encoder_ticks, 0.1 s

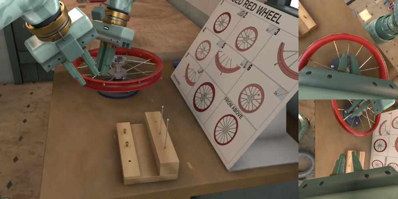R joints 96 22 -66 95 -128 99 83, 561 5 150, 20 46 -87, 64 61 47, 22. L joints 100 45 -81 93 -103 104 82, 523 172 80, -17 -37 -91, -91 41 0, 9. Torso joints 223. Base. Camera 806 -490 406, -19 84 -50, 97 24 3
3142,2296,1300,3125,594,3170,2997,22,3184,2560,1121,3107,876,3234,2977,9,223,0,0,2048

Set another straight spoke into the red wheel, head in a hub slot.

3137,2359,1299,3163,622,3119,2826,22,3204,2556,1093,3097,885,3278,2842,9,223,0,0,2048
